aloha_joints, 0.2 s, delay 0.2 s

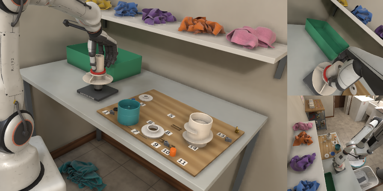R joints -37 4 106 -9 39 -9, 524 379 152, -1 2 -100, 81 59 0, 50, tips 22 29 177, 30 99 178, 5 102 178, -18 96 173, -39 99 155. Torso joints 373. Base. Camera 19 -666 572, 54 71 -44, 82 -57 8
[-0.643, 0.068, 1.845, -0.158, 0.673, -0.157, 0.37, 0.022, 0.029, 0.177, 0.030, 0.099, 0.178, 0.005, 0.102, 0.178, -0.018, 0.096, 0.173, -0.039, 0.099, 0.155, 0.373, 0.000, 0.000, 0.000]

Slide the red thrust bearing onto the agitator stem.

[-0.643, 0.049, 1.763, -0.192, 0.791, -0.190, 0.24, 0.021, 0.043, 0.174, 0.029, 0.092, 0.176, 0.006, 0.095, 0.177, -0.018, 0.093, 0.173, -0.039, 0.096, 0.155, 0.373, 0.000, 0.000, 0.000]
